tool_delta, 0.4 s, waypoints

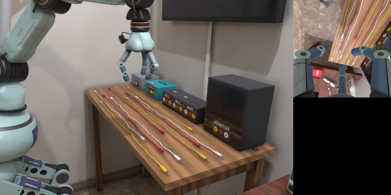R -19 187 794, 1 100 6, 96 -3 27, 61, tips 0 -47 146, 29 17 136, -29 17 136. Base. Camera 436, 0 31 95, 100 -1 0

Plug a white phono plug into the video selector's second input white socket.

R469555526485505575471t500519486i490494496m510494496
